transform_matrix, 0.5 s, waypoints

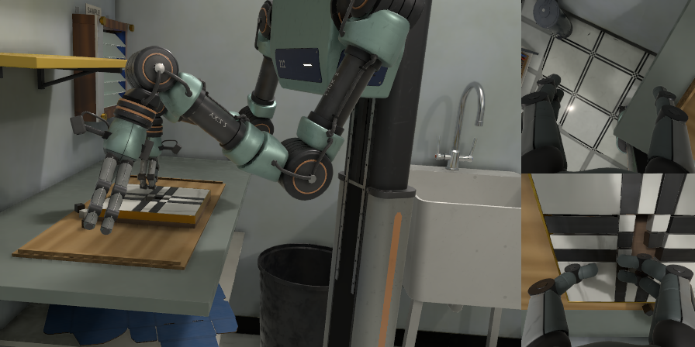R 390 -334 57, 0 0 -100, 33 94 0, 25, tips 0 -22 130, 12 20 130, -12 20 130. L 546 244 175, 36 16 -92, 3 -99 -16, 126, tips 0 75 145, 12 -74 147, -12 -74 147. Base. Camera 562 973 410, -35 -91 -22, -94 34 6
right matrix: -0.944 0.331 0.002 0.390 0.331 0.944 -0.003 -0.334 -0.003 -0.002 -1.000 0.057; gripper: 0.025; thumb: 0.000 -0.022 0.130; index: 0.012 0.020 0.130; middle: -0.012 0.020 0.130
left matrix: 0.934 0.029 0.357 0.546 -0.030 -0.987 0.157 0.244 0.357 -0.157 -0.921 0.175; gripper: 0.126; thumb: 0.000 0.075 0.145; index: 0.012 -0.074 0.147; middle: -0.012 -0.074 0.147
base: 0.000 0.000 0.000

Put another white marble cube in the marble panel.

right matrix: -0.981 -0.194 0.003 0.385 -0.194 0.981 0.000 -0.526 -0.003 0.000 -1.000 0.059; thumb: 0.000 -0.021 0.130
left matrix: 0.934 0.029 0.357 0.546 -0.030 -0.987 0.158 0.243 0.357 -0.158 -0.921 0.175
